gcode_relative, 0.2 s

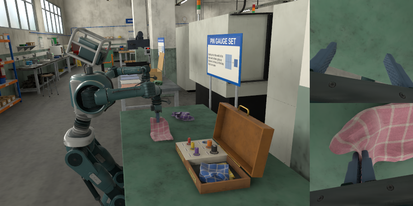R 443 86 75, 0 0 -100, 2 -100 0, 4. L 402 350 197, 0 0 -100, 18 -98 0, 88. Base. Camera 225 -1511 634, 12 96 -26, 99 -14 -5

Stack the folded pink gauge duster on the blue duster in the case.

T1 G91 G1 X0.2 Y-9.5 Z12.9 A0.0 B0.0 C0.0 S0.0
